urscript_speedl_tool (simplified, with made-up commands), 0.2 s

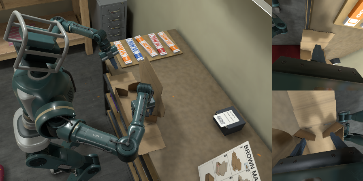R 86 1140 788, 2 100 2, -94 2 -35, 83. L -69 1138 1131, 44 83 -34, 86 -29 42, 0. Base. Camera 2039, 4 77 64, 100 -5 0

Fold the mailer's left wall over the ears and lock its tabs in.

right: speedl(in_tool([0.000, 0.000, 0.000, 0.00, 0.00, 0.00]), a=5)
right: rq_move(60)
left: speedl(in_tool([0.184, -0.148, 0.004, 0.27, -0.30, -0.19]), a=5)
left: rq_move(254)
set_base([0.000, 0.000, 0.00])
